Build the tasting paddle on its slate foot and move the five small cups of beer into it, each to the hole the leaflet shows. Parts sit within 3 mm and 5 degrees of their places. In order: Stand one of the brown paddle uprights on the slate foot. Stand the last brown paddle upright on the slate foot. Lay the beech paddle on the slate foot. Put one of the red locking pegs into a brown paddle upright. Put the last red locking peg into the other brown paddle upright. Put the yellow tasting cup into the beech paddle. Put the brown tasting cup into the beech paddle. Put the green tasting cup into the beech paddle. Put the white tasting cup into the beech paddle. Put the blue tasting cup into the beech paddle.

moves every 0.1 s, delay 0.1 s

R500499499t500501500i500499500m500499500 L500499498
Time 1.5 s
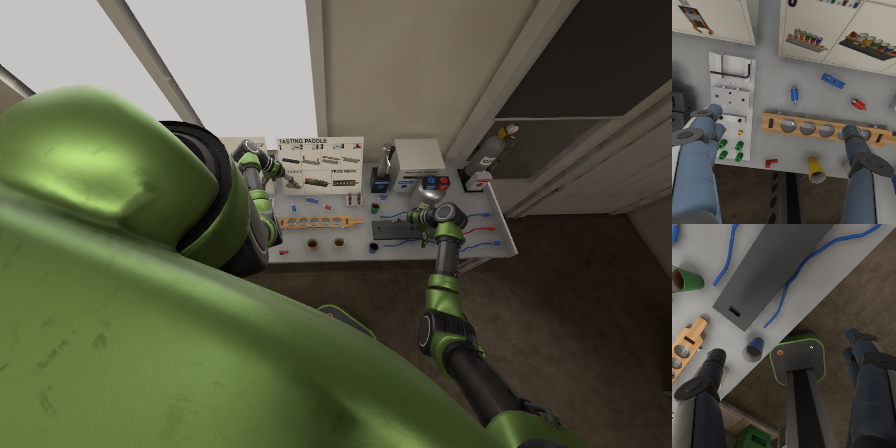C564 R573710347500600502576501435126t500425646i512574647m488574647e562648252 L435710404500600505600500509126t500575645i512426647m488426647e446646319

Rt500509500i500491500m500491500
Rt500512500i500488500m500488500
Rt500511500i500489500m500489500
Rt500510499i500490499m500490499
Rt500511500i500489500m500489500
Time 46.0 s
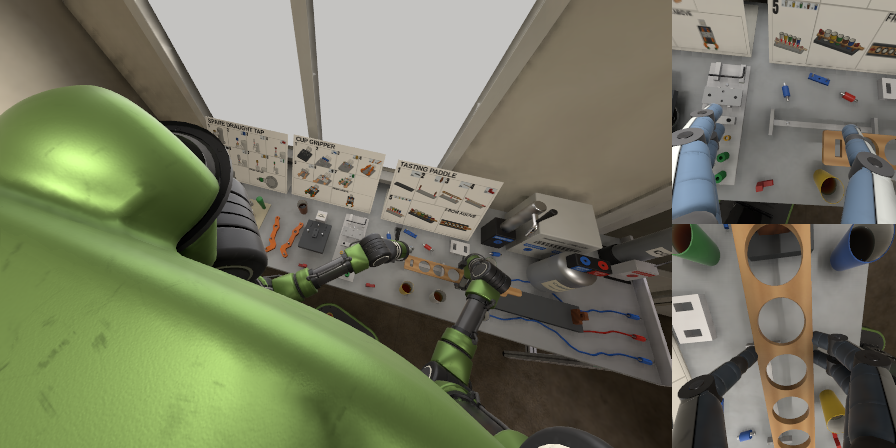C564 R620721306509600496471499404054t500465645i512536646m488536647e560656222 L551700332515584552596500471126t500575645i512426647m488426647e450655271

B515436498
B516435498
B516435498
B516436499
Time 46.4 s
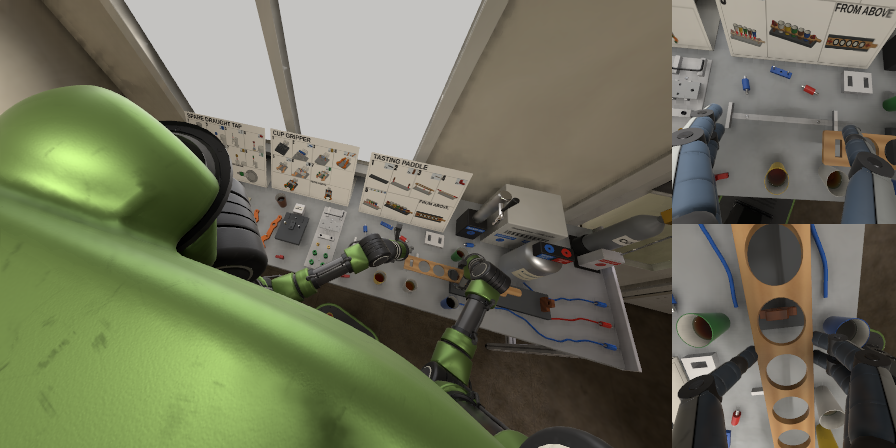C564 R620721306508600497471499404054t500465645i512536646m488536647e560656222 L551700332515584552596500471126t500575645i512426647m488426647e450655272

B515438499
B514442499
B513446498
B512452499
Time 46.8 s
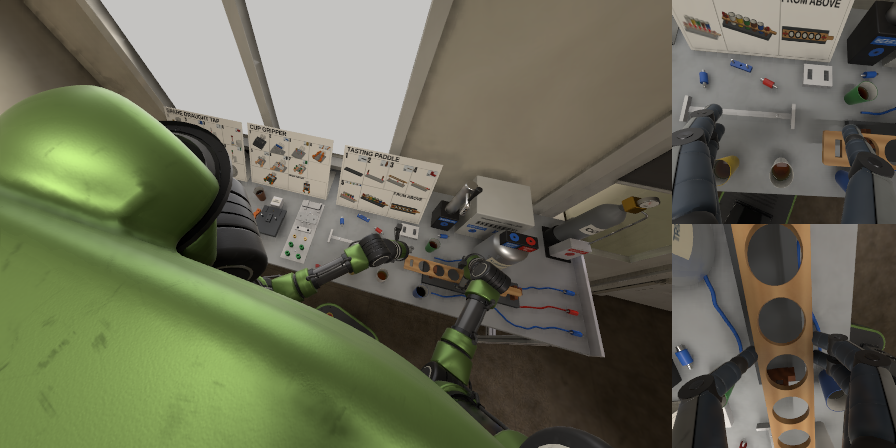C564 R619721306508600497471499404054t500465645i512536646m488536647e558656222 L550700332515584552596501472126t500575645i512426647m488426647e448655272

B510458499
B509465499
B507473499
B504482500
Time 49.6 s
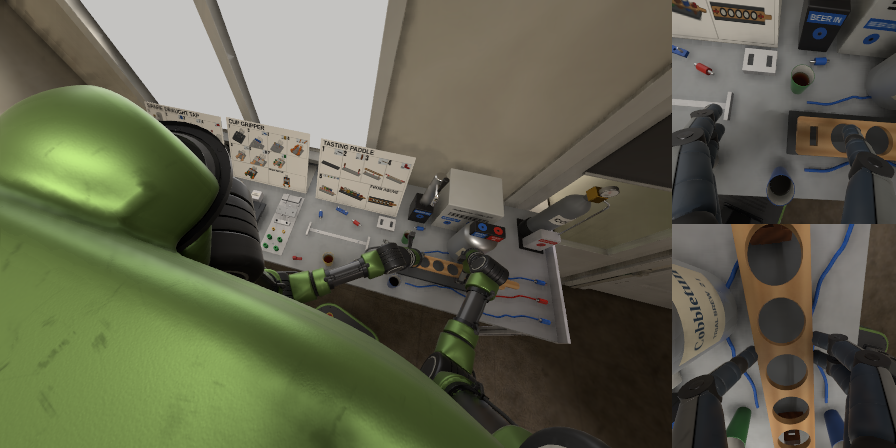C564 R621723312508600497472499404054t500465645i512536646m488536647e560655229 L563708329515584552596500472126t500575645i512426647m488426647e456656277

R497508503
R498505501
R499503500
hold
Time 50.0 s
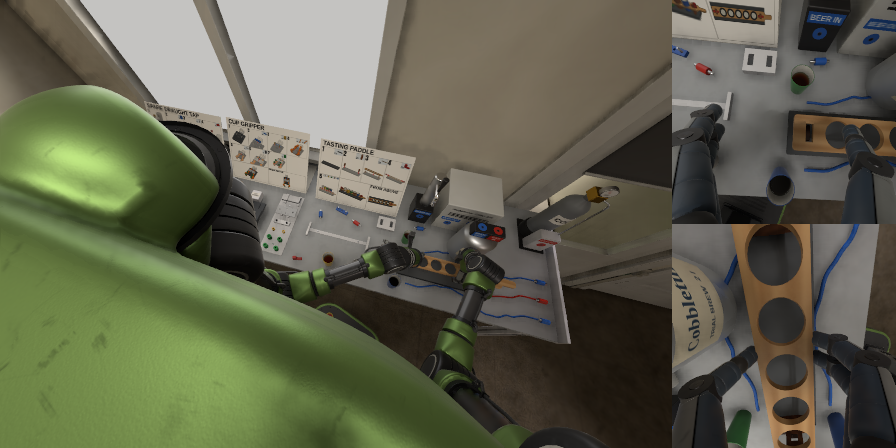C564 R620726313508600497472499404054t500465645i512536646m488536646e560655229 L563708329515584552596500472126t500575645i512426647m488426647e456656277

hold
hold
hold
hold
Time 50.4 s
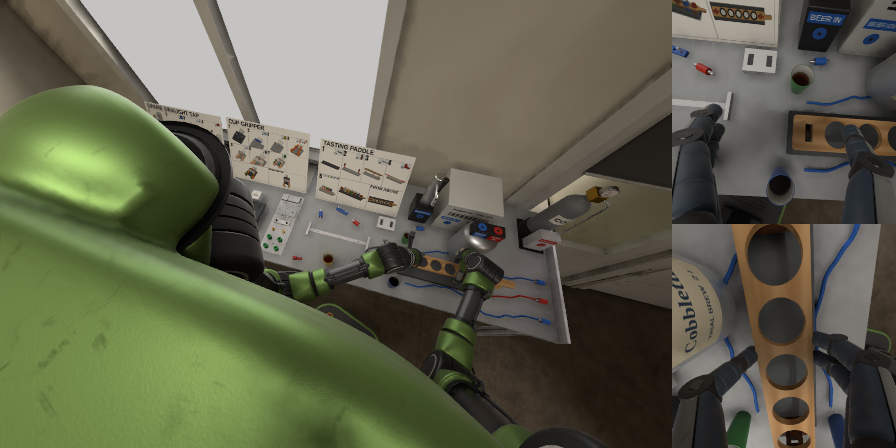C564 R621726313508600497472499404054t500465645i512536646m488536646e560655229 L563708329515584552596500472126t500575645i512426647m488426647e456656277

R499500500500500499500
R499502500
R499505499
R499506499
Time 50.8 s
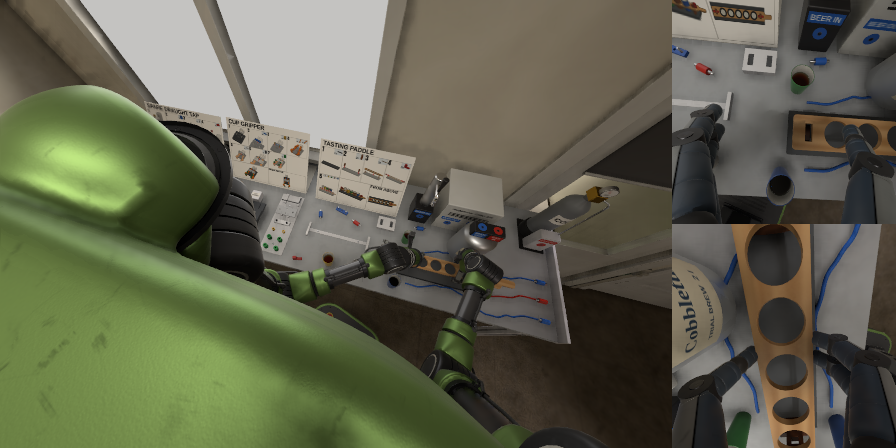C564 R620727313509600496472499404054t500465645i512536646m488536646e560655229 L563708329515584552596500472126t500575645i512426647m488426647e456656277

R499506499
R499506499
R499506500
R499506500
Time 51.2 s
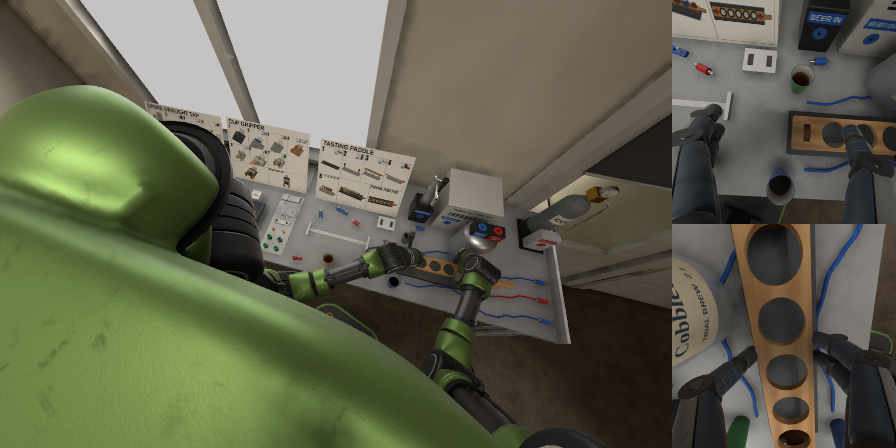C564 R620729313509600496473499404054t500465645i512536646m488536646e561655230 L563708329515584552596500472126t500575645i512426647m488426647e456656277

R499507500
R499507499
R499506499
R500506499
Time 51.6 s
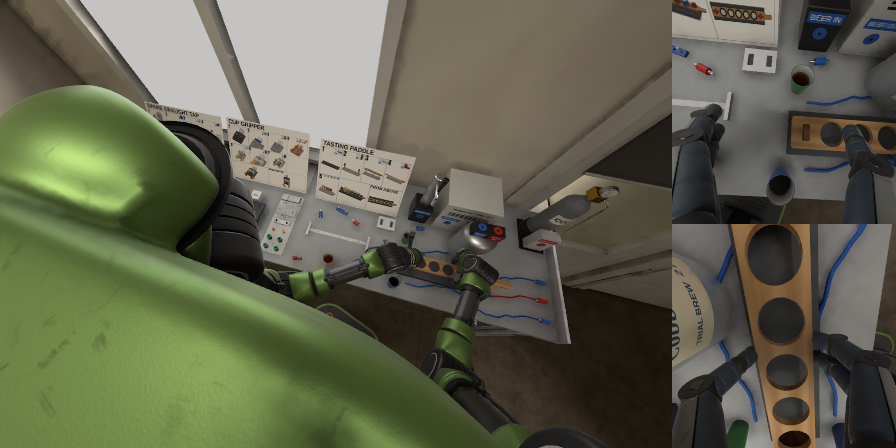C564 R620732313509600496473499404054t500465645i512536646m488536646e561655230 L563708329515584552596500472126t500575645i512426647m488426647e456656277

R500506499
R499506499
R499506499
hold
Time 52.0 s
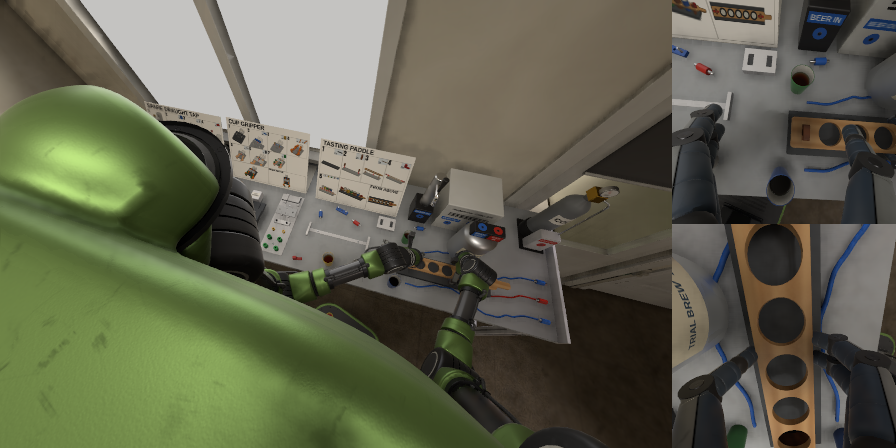C564 R620734313509600496472499404054t500465645i512536646m488536646e561654231 L563708329515584552596500472126t500575645i512426647m488426647e456656277

hold
hold
hold
R500499500
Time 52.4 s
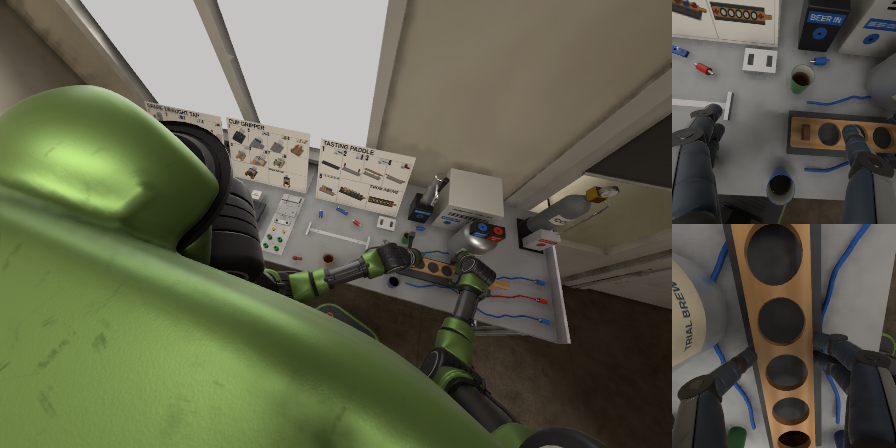C564 R621734313509599496473499404054t500465645i512535646m488536646e562654231 L564708329515584552596500472126t500575645i512426647m488426647e456656278

hold
hold
hold
hold
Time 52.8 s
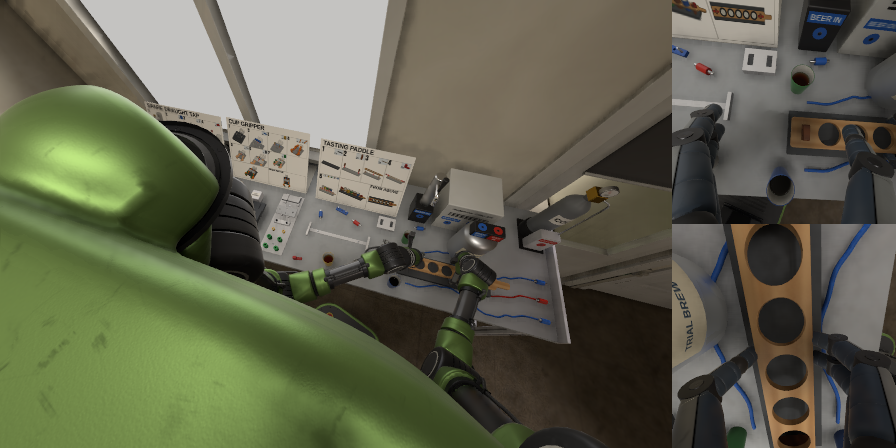C564 R621734313509600496472499404054t500465645i512535646m488536646e562654231 L563708329515584552596500472126t500575645i512426647m488426647e456656278

R499499499
hold
hold
Rt500517497i500486497m500486497
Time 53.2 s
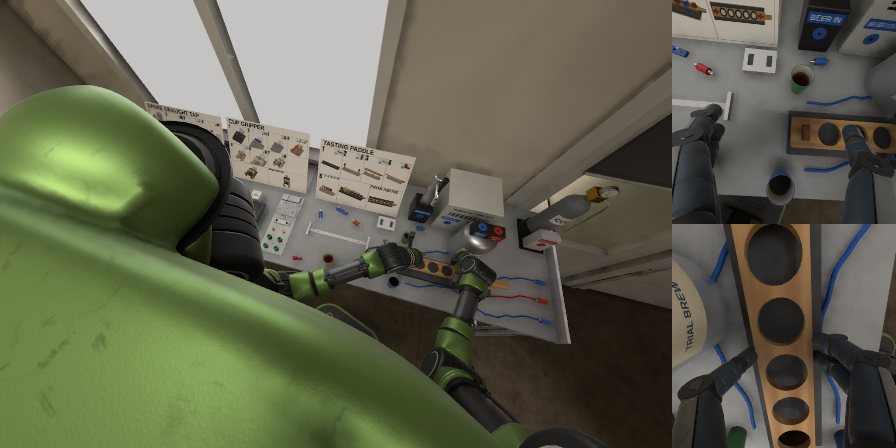C564 R621734313509600496473499404054t500465645i512535646m488536646e561654231 L563708329515584552596500472126t500575645i512426647m488426647e456656277

Rt500505500i500496500m500496500
Rt500499500i500501500m500501500
Rt500498500i500502500m500502500
Rt500497500i500503500m500503500
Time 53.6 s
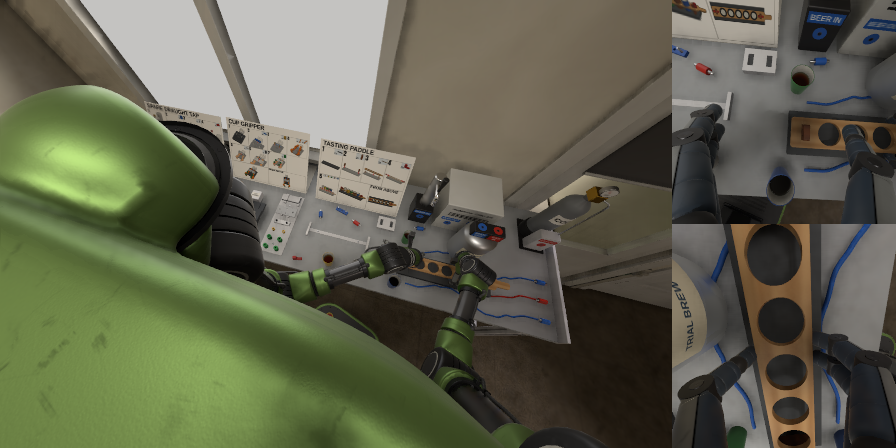C564 R621734313509600496473499404057t500463645i512537647m488537646e561654231 L563708329515584552596500472126t500575645i512426647m488426647e456656277

Rt500496500i500504500m500504500
Rt500494500i500505500m500505500
hold
hold
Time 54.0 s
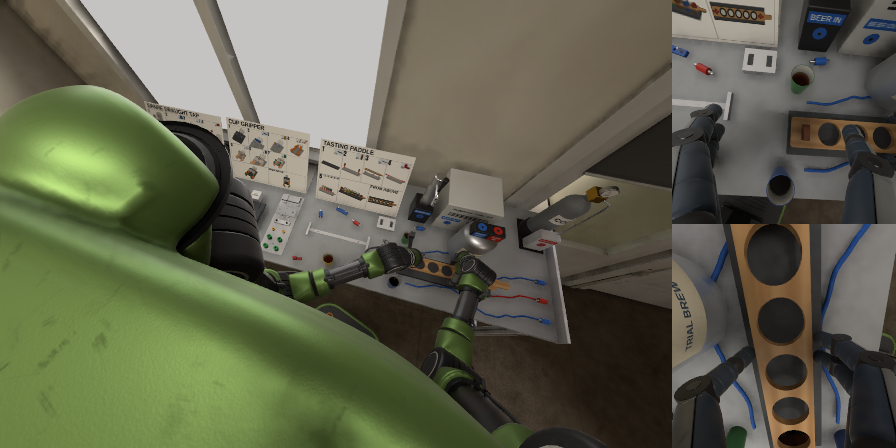C564 R621734313509600496472499404066t500458645i512541646m488541646e561654231 L563708329515584552596500472126t500575645i512426647m488426647e456656277

hold
hold
hold
hold
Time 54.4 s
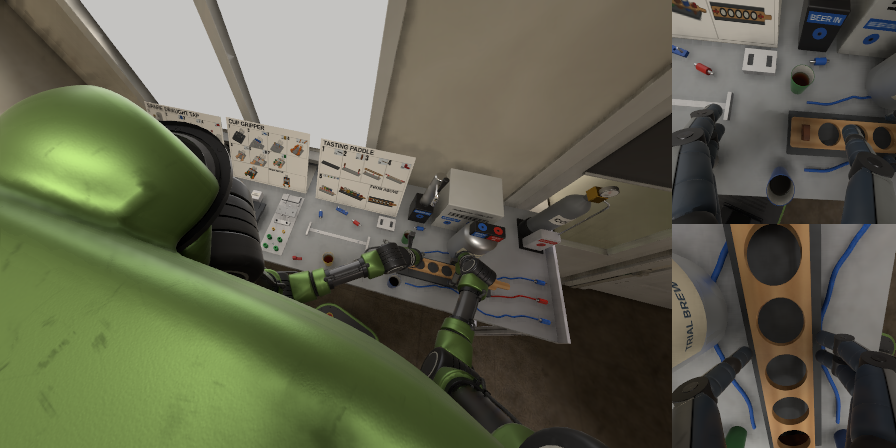C564 R621734313509600496472499404070t500456645i512542646m488543646e561654231 L563708329515584552596500472126t500575645i512426647m488426647e456656277

hold
hold
R499499500
hold
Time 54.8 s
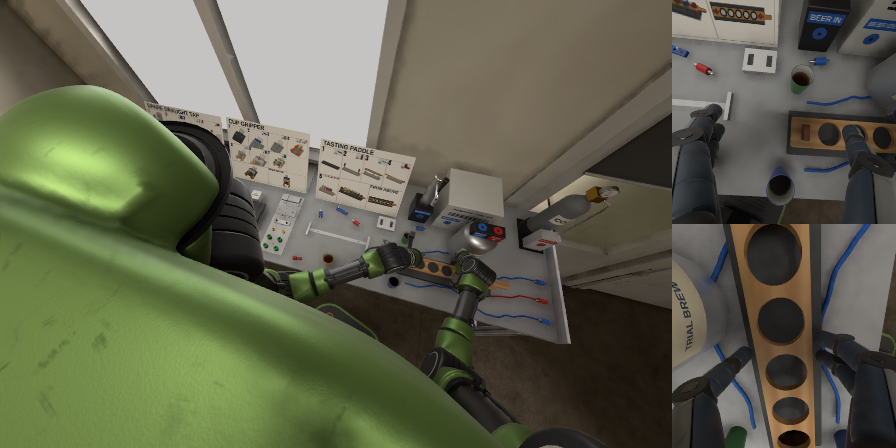C564 R621734313509600496472499404070t500456645i512542646m488543646e561654231 L563708329515584552596500472126t500575645i512426647m488426647e456656277

hold
R499492499 L491500503500498500500t500495500i500505500m500505500
R498482499 L482500509501495500500t500488500i500512500m500512500
R495468499500498500500 L468501517501491500500t500488500i500512500m500512500
